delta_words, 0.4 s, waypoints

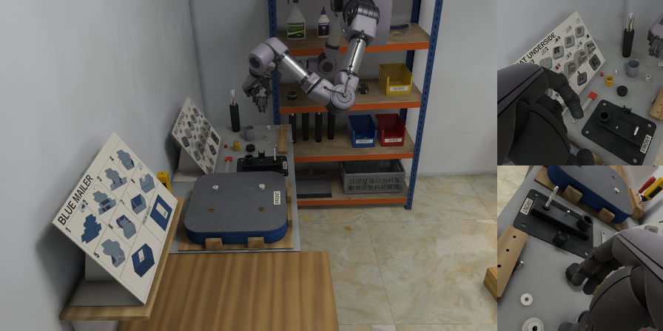R 12 968 2142, 0 100 0, -31 0 -95, 41, tips 15 19 124, 23 75 125, 5 75 125, -11 40 66, -27 38 60. L 5 681 1634, 37 91 20, 77 -17 -61, 20, tips 16 -22 108, 23 -71 110, 5 -43 74, -11 -40 66, -27 -38 60. Base. Camera 1143, -4 52 85, 100 7 0

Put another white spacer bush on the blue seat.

R right 10 down 100 away 95 tipaway 0 close 1t500500500i500500500m500500500r500499500l500500500 L right 0 close 1t500500500i500501500m500500500r500500499l500501499 B500500500
